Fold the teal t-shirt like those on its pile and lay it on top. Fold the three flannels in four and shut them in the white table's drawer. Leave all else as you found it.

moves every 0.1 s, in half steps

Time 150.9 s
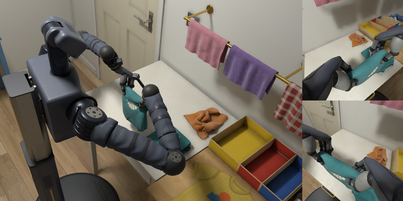C544 R503769512454588511563523575008t516538623i521561625m504560624r487557622l472558609e532738411 L485769535500588453413477456005t516468625i521447626m504448626r488453622l472451609e420745611

R496498502
L497500501
R499500502 L497500501500498500500
hold
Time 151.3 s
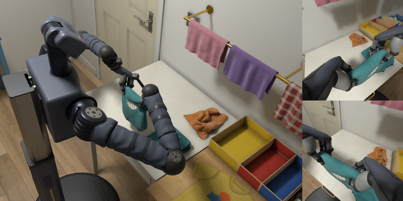C544 R503769512454588511562523575008t516538623i521561625m504560624r487557622l472558609e532738412 L484769535501588453414477455005t516468625i521447626m504448626r488453622l472451609e419745612

L499500502
hold
hold
hold
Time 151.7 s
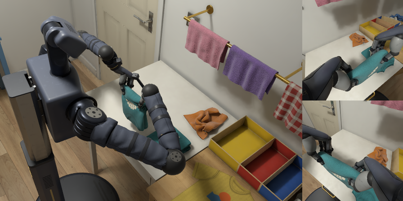C544 R503769512454588511562523575008t516538623i521561625m504560624r487557622l472558609e532739412 L484769535501588453414477455005t516468625i521447626m504448626r488453622l472451609e419745612

R500500500
hold
hold
hold
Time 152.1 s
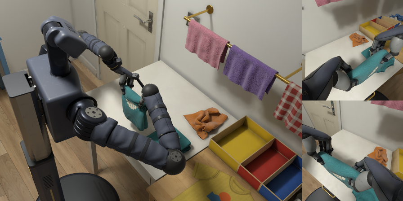C544 R503769512454588511562523575008t516538623i521561625m504560624r487557622l472558609e532739412 L484769535501588453414477455005t516468625i521447626m504448626r488453622l472451609e419745612

hold
hold
hold
hold
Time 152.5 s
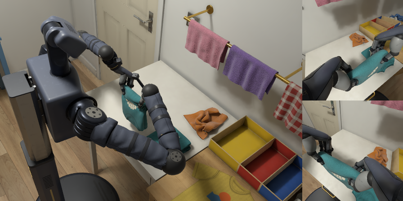C544 R503769512454588511562523575008t516538623i521561625m504560624r487557622l472558609e532739412 L484769535501588453414477455005t516468625i521447626m504448626r488453622l472451609e419745612

hold
hold
R508496482 L508498482
R518494464499500502500 L517494463499500502500
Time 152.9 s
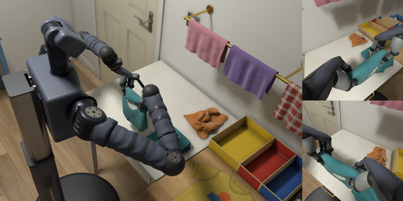C544 R504768510454588511562523575008t516538623i521561625m504560624r487557622l472558609e532738410 L485768533501588453414477455005t516468625i521447626m504448626r488453622l472451609e421745611

R523494456498498503500 L522494455
R522496455 L521496456499500502500
R520496458r501498500 L519496460
R518496462496500502500 L516496461496500502500
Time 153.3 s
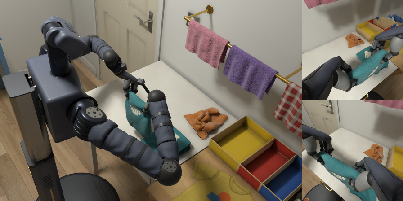C544 R508768501453588510561524575008t516538623i521561625m504560624r487557622l472558609e527735399 L489767525500588452414476456005t516468625i521447626m504448626r488453622l472451609e434746605

R518498462 L517498459
R520500458498498503500 L518500457
R521500456 L519500455499500502500
R520500454499500502500 L519500455
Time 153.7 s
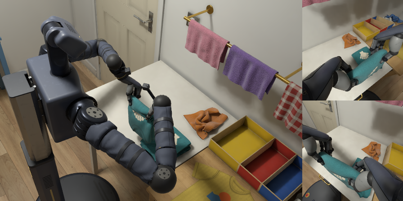C544 R513767491451587508560527575008t516538623i521561625m504560624r488557622l472558609e522732390 L494767514498587451414473456005t516468625i521448626m504448626r488453622l472451609e445748599

R521502452 L518502453499500502500
R520504449497500501500i500491498 L519504451e545498462
R520506449 L520506449497500501500e541498461
R519506451499500502500m500496499 L519506451497500501500
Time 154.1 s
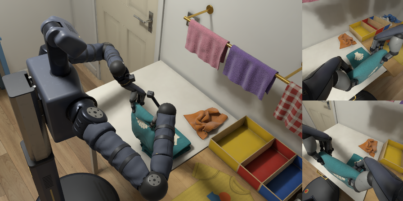C544 R517768480451587508560528575008t516537623i521561625m504560624r488557622l472558609e514728380 L498768503497586450415472456005t516468625i521448626m504448626r488453622l472451609e454748590

R518508457499500502500l501499500 L516508456
R517508463499500502500t501513496i499491497 L514508464499500502500
R512508472498500503500m501496499r500498499 L511508474
R507510483l500499500 L507510483497500501500
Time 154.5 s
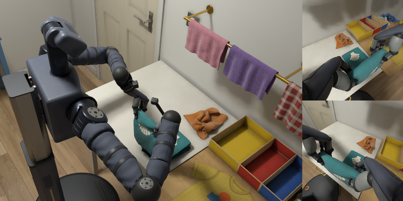C544 R520770473449586507560529575008t516537623i521560625m504559625r488556622l473557609e508725374 L501770496496586449415471456005t516468625i521448626m504448626r488453622l472451609e460749583

R507512492496502502500 L506512494496500502500
R507514500495502504500i500490497m500496499r500498500 L506514501495502504500
R509518505494502506500 L510516506496502507500
R509522508494502506500 L515520511496502507500
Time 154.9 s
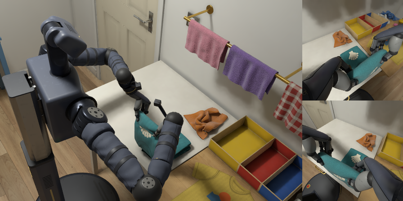C544 R521773473447584505560533573008t516536624i521560625m504559625r488556622l473556609e509726375 L503773496493585447416467458005t516468625i521448626m504448626r488453622l472451609e459751583

R513522510495502504500t501515495m500495498l500499500 L516522512495502504500
R515522511495502504500r500498499 L516524512495502504500
R516522512497502505500 L517522515495502504500
R519524511496502507500 L520522517494502506500
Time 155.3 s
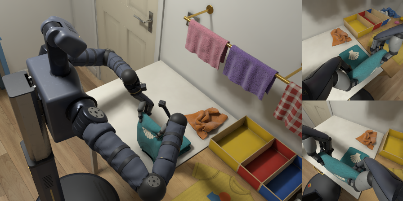C544 R525779475443582503559538571008t516536624i521560625m504558625r487555622l473555609e513729379 L507779499489582444416462461005t515468625i521448626m504448626r488453622l472451609e456754585

R520522514494502506500 L523522516493502508500
R521520515493502508500i499490497 L523522516495502509500
R525520517493504508500r500498500 L526520520495502509500
R528520519492504509500 L529520522492502509500
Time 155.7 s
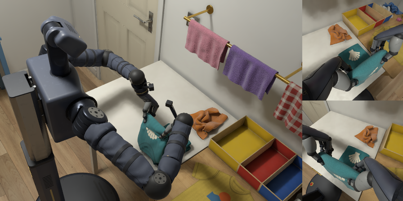C544 R530783479438578501558545567008t516536624i521560626m504558625r487555622l473555609e518734385 L512783502482579441418455464005t515468625i521448626m504448626r488453622l472451609e454755586

R532520521492502509500e527514537 L533520524492502509500
R533520524493502508500 L536520526492502509500
R534520525493502508500 L538520527493502508500
R534520525493502508500 L536520526493502508500
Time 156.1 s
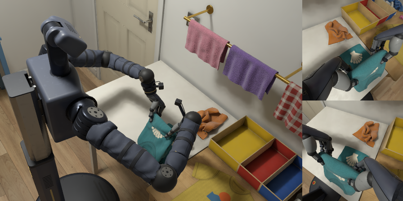C544 R537788484433574498556553564008t516536624i521559626m504558625r487555622l473555609e524737394 L520788508476574437421447468005t516468625i521448626m504448626r488453622l472451609e454757585

R521512515497502505500 L522512518
L508502507499500502500
hold
hold
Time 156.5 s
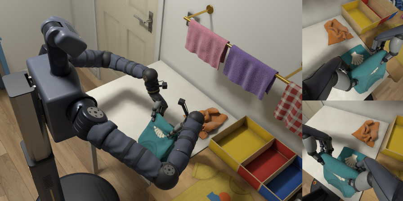C544 R539789485432573498555554563008t516536624i521559626m504558625r487555622l473555609e525739397 L522788509475573436422446469005t515468625i521448626m504448626r488453622l472451609e454757585

hold
R502500501
R503500502
R501498503 L499500502
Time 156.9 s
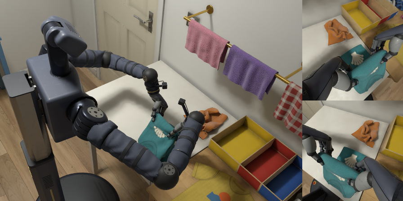C544 R539789485432573498555554563008t516536624i521559626m504558625r487555622l473555609e525739397 L522789509475573436422446469005t516468625i521448626m504448626r488453622l472451609e454757585

hold
hold
hold
R512510507497500505500 L512510507498500503500
R525522512493500508500 L524522514495500509500e507496495
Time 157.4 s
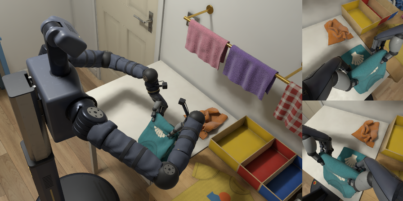C544 R540789486431572497555555563008t516536624i521559626m504558625r487555622l473555609e526740399 L522789510474572436422445469005t515468625i521448626m504448626r488453622l472451609e454757585

R529526517492500509500 L529526517492502509500e509498492
R528526516492500509500l500499500 L528524519492502509500
R524524514492500509500 L523524516494500510500
R522524510492498509500 L521522512494500510500
